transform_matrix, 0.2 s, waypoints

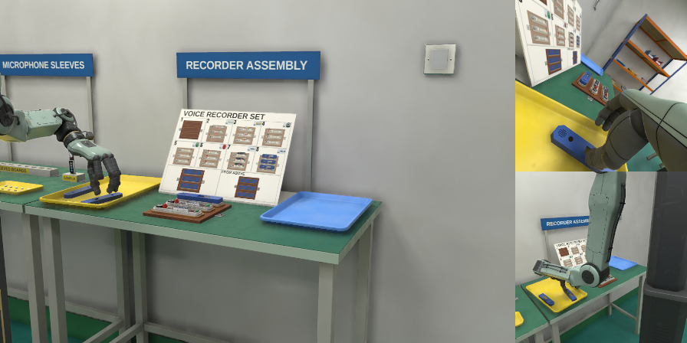R 401 -217 50, -13 -19 -97, -53 -82 23, 48, tips 20 17 150, 31 84 150, 8 84 150, -13 48 79. Base. Camera -1120 -633 399, 98 -3 -19, -3 -100 1
matrix: 0.839 -0.530 -0.125 0.401 -0.545 -0.816 -0.192 -0.217 0.000 0.229 -0.973 0.050; gripper: 0.048; thumb: 0.020 0.017 0.150; index: 0.031 0.084 0.150; middle: 0.008 0.084 0.150; ring: -0.013 0.048 0.079
base: 0.000 0.000 0.000

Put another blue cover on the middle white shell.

matrix: 0.838 -0.544 -0.031 0.416 -0.545 -0.837 -0.050 -0.214 0.001 0.059 -0.998 0.049; gripper: 0.038; thumb: 0.020 0.028 0.149; ring: -0.013 0.049 0.079
